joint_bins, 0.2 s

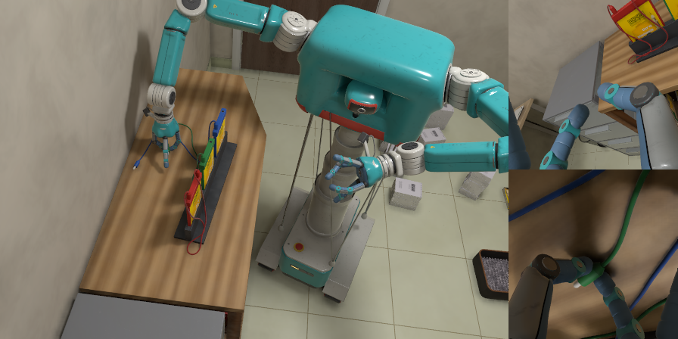R joints 88 90 -122 96 109 -43 -111, 402 -526 11, 9 7 -99, -50 86 1, 6, tips 0 -10 121, 92 0 111, 0 10 121, -92 0 112. L joints 102 60 -104 129 -15 -35 -149, 477 34 265, 62 -75 -21, -77 -64 0, 16, tips 0 15 123, 96 0 108, 0 -15 123, -96 0 108. Torso joints 467. Base. Camera 1236 119 1196, -58 -23 -78, -44 90 6

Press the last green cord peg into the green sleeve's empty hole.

135 135 131 133 126 118 130 0 128 128 128 126 128 130 128 128 128 130 128 130 128 128 128 128 128 128 128 32 128 128 128 128 128 128 128 128 128 128 128 128 128 128 128 128
